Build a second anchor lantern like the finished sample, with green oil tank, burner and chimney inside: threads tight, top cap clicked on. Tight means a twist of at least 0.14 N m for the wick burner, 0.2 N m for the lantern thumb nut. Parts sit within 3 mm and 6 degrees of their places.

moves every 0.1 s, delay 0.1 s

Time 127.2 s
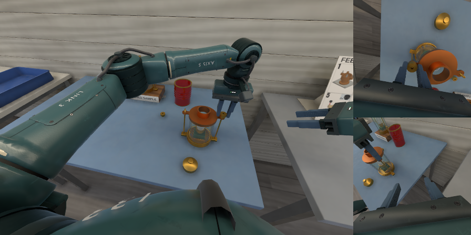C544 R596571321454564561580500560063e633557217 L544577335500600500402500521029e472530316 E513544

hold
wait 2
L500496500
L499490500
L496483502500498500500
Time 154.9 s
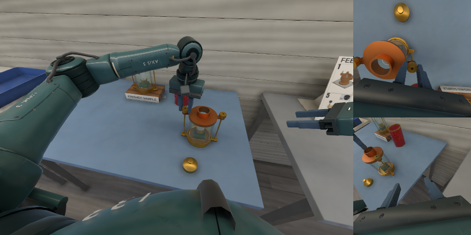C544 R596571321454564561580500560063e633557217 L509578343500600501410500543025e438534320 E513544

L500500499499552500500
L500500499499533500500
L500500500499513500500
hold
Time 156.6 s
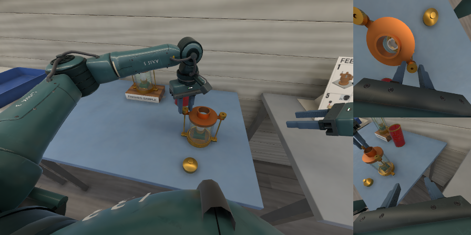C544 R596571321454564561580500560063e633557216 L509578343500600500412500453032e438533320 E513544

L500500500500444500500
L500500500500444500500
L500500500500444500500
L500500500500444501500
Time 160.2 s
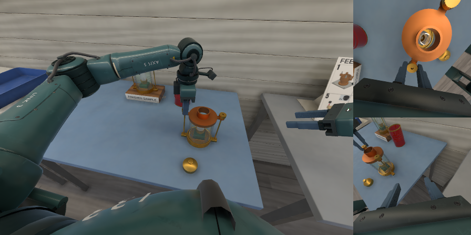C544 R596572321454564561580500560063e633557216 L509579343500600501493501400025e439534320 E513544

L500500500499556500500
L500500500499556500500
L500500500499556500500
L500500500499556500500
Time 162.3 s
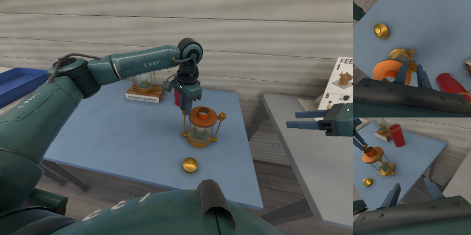C544 R596572321454564561580500560063e633557216 L509579343500600500451500587025e439534320 E513544

L500501500500454500507
Re500501500 L500501500500444500500e499497500
L500501500501444500500
L500501500501444500500
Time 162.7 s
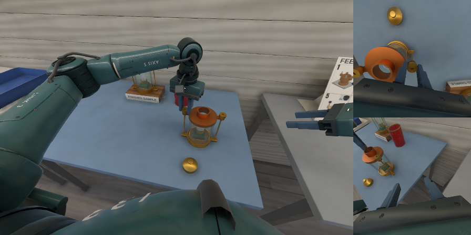C544 R596571321454564561580500560063e633557216 L509579343500600500409500541025e439534320 E513544

L500501500500444500500
L500499500500444500500
L500499500500444501500
L500499500501444501500
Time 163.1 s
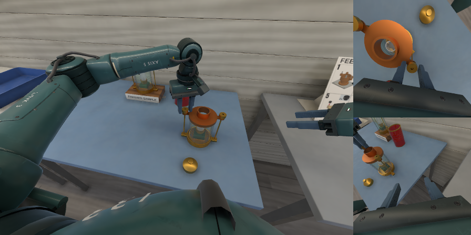C544 R596571321454564561580500560063e633557216 L509579343500600500407500462032e438533320 E513544

L500500500501444500500
L500500500501444500500
L500500500500444500500
L500500500500444500500
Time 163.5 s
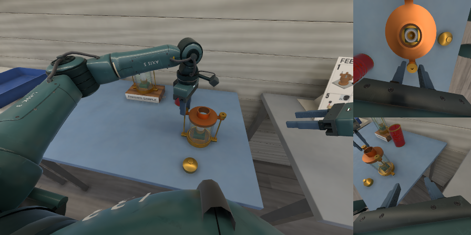C544 R596571321454564561580500560063e633557216 L509579343500600501464500407032e439533320 E513544

L500500500500444500500
L500500500501444500500
L500500500501444500500
L500500500500443500500
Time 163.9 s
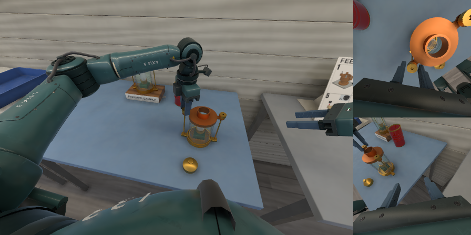C544 R596571321454564561580500560063e633557216 L509579343500600501544501410032e439533320 E513544

L500500500500444500500
L500500500500444501500
L500500500500444501500e501495500
L500500500501444500500
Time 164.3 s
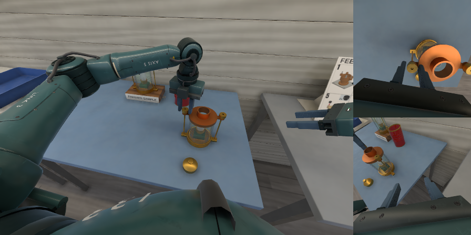C544 R596571321454564561580500560063e633557216 L509579343500600500596500471032e439534320 E513544

L500500500501444500500
L500500500500444500500
L500500500500444500500
L500500500500444501500
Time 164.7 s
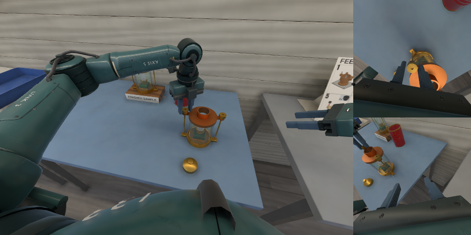C544 R596572321454564561580500560063e633557216 L509579343500600500587500550032e438533320 E513544

L500500500500444501500
L500500500501444500500
L500500500501451500483
L500500500500489500500
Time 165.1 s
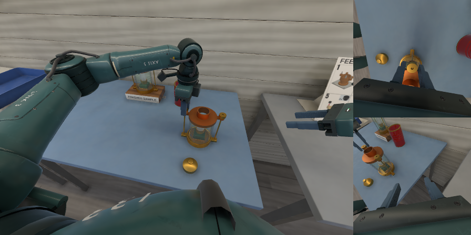C544 R596572321454564561580500560063e633557216 L509579343500600501524499597032e438533320 E513544

L500500500499529500500
L500500500499550500500
L500500500499555500500
L500500500500555500500
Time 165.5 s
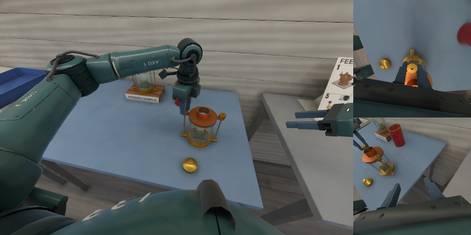C544 R596572321454564561580500560063e633557216 L509579343500600500559500581025e438533320 E513544

L500500500499555500500
L500500500499555500500
L500500500500554500500
L500500500500554500500
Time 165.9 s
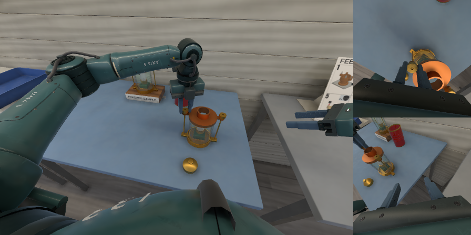C544 R596572321454564561580500560063e633557216 L509579343500600500599500513025e438533320 E513544

L500500500499553500500
L500500500499541500500
L500500500500528500500
L500500500500521500500
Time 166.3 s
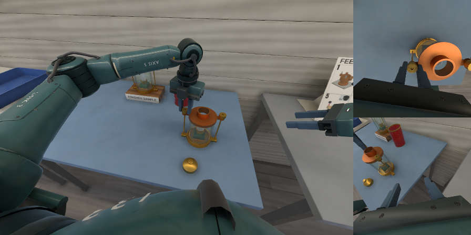C544 R596572321454564561580500560063e633557216 L509579343500600500587501451025e439533320 E513544

L500500500500520500500
L500500500500520500500
L500500500500518500500
L500500500500512500500
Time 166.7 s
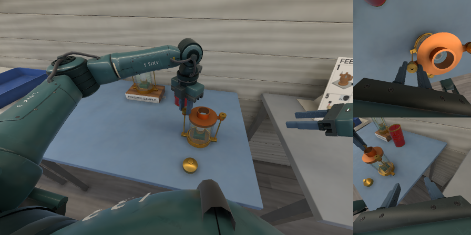C544 R596572321454564561580500560063e633557216 L509579343500600501569501428025e439533320 E513544

hold
hold
L500500500500507500500
L500500500499514500500
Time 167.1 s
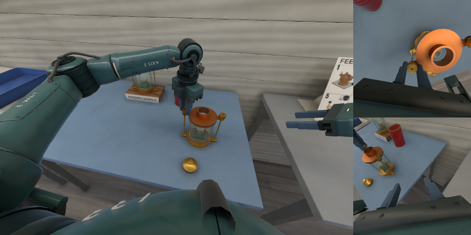C544 R596572321454564561580500560063e633557216 L509579343500600501564501423025e439533320 E513544

L500500500499517500500
L500500500500518500500
L500500500500518500500
L500500500500517500500
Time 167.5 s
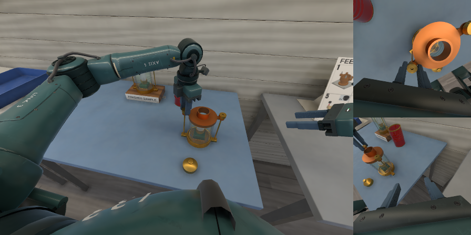C544 R596572321454564561580500560063e633557216 L509579343500600500544500410025e439534320 E513544

L500500500500517500500
L500500500500516500500
L499500500500510500500
hold
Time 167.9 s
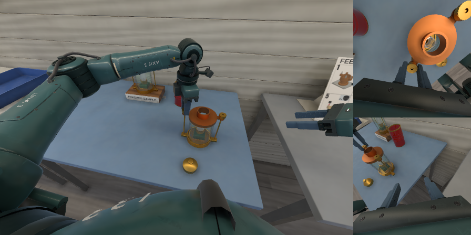C544 R596572321454564561580500560063e633557216 L509579343500600500523500403025e439534320 E513544

hold
L500500500500501500510
L500500500500501500507
hold
